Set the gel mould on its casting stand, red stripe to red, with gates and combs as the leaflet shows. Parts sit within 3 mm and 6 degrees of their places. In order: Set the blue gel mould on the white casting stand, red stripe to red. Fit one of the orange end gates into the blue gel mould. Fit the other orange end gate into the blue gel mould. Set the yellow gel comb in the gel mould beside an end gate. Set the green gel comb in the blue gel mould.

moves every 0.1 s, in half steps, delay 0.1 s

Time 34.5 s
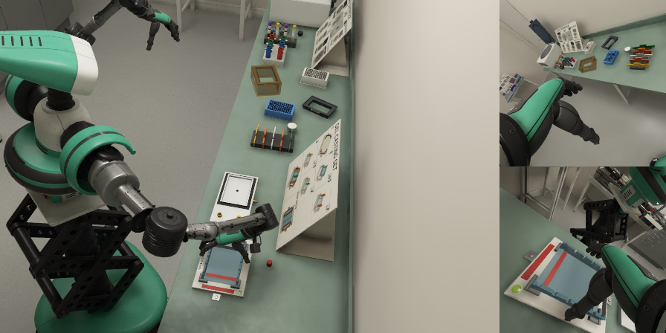C545 R499798449494599491401495516096t515475616i521618617m503619618r487619614l472615594e462721415 L436708617499600500424499435096t515512623i521394624m504394625r487393622l472396602e357714625

R500454500
R500436500
R500430498
R500440500
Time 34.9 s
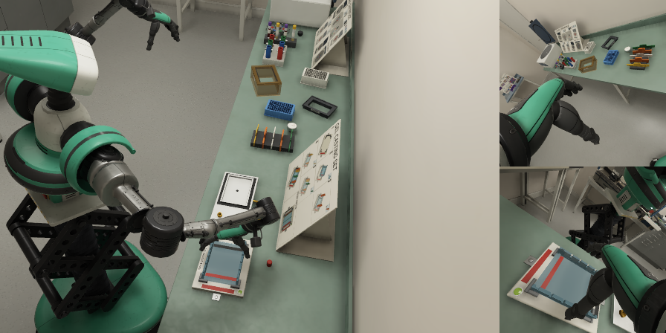C545 R499789449494599491401495516096t515476616i521618617m503619618r487619614l472615594e460719413 L436708617499600500424499435096t515512623i521394624m504394625r487393622l472396602e357714625

R500458500
R500480500500500502500
hold
R500500500
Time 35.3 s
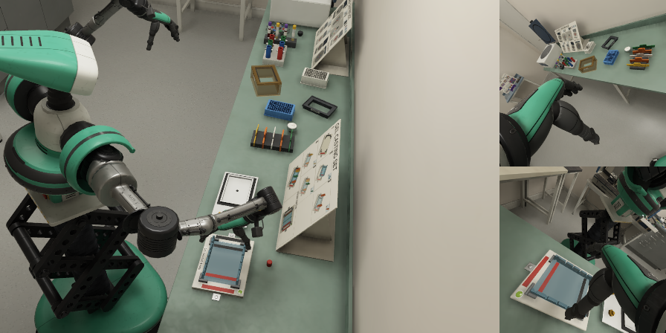C545 R499780449493599491401495516096t515476616i521618617m504619618r487619614l472615594e459718412 L436708617499600500424499435096t515512623i521394624m504394625r487393622l472396602e357714625

hold
hold
Li499500500m500510500r500504501
Li497500500m500534493r500524499l501512505
Li495500500m501554471r501558481l504543504
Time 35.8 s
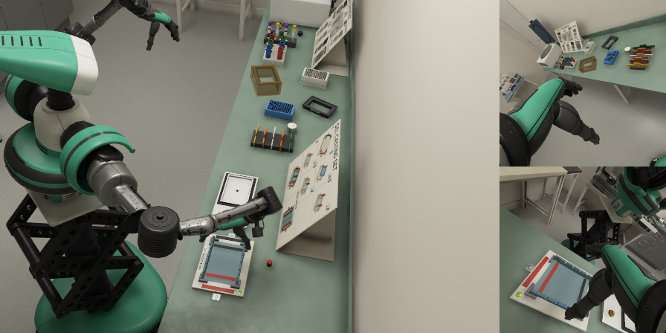C545 R499780449493599491402495516096t515476616i521618617m504619618r487619614l472615594e459718412 L436708617499600500424499435096t515512623i520394624m504401625r488397622l472396603e357714625

Li495500500m502547457r502558455l507562480
Lm502525463r502535452l505548456
Lm501507481r501509470l502519458
Lm500502493r501501490l500501479
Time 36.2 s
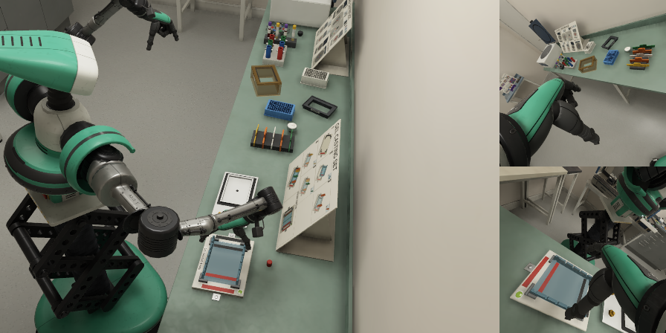C545 R499780449493599491402495516096t515476616i521618617m503619618r487619614l472615594e459718412 L436708617499600500424499435072t515512623i515395624m506456581r489460575l478463574e357714625

Lm500500495
Lr500499495l501499497
B500500499
Lr500500498 B501499493
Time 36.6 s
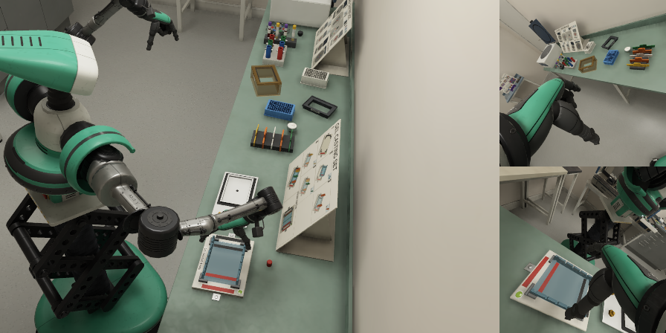C545 R499780449493599491402495516096t515476616i521618617m503619618r487619614l472615594e459718412 L436708617499600500424499435072t515512623i515395624m506456575r490460568l479461561e357714625

Lr500500499 B504498483
B506497472
B508496462
B510494452
